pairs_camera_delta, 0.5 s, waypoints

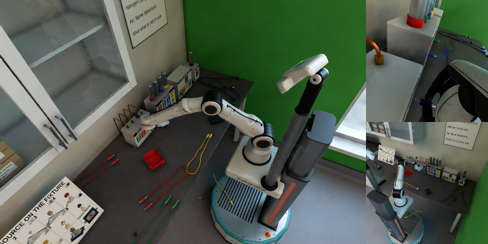R -191 36 1560, -18 51 84, 59 -63 51, 0, tips 23 53 155, 26 81 157, 9 64 88, -14 62 79, -32 60 71. Base. Camera 2049, -7 -67 -73

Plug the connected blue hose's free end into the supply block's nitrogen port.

position x=-10 y=-4 z=+4 grip=+1 thumb thumb_x=+4 thumb_y=+17 thumb_z=-9 index index_x=+3 index_y=-17 index_z=-10 middle middle_x=+0 middle_y=+0 middle_z=+0 ring ring_x=+0 ring_y=+0 ring_z=+0 little little_x=+1 little_y=+0 little_z=+0 | base forward=+0 left=+0 turn_left=+0.0
